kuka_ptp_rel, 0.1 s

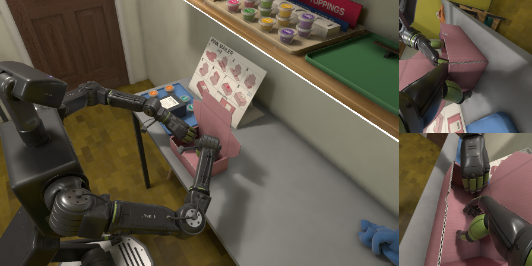R joints 62 23 -62 80 74 -63 -24, 550 -18 819, 4 1 -100, 36 93 2, 52, tips 15 14 125, 21 81 125, 4 81 125, -12 81 121, -27 83 109. L joints 60 45 -72 99 66 -36 -53, 569 112 825, 67 0 -74, 1 100 1, 11, tips 15 -32 125, 21 -58 125, 5 -58 126, -13 -58 122, -27 -57 110. Torso joints 347. Base. Camera 89 -751 1775, 38 62 -68, 85 -52 0

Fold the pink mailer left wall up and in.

R: GRIP(54.7)
L: PTP_REL {A1 0.68, A2 0.97, A3 0.71, A4 2.51, A5 -0.56, A6 -1.98, A7 2.61}
L: GRIP(20.1)
L: SET_thumb({thumb_x -0.1, thumb_y 6.3, thumb_z -0.1})
L: SET_index({index_x -0.1, index_y -7.5, index_z -0.1})
L: SET_middle({middle_x 0.0, middle_y -6.5, middle_z -0.2})
L: SET_ring({ring_x 0.0, ring_y -5.3, ring_z -1.1})
L: SET_little({little_x 0.0, little_y -3.8, little_z 0.0})
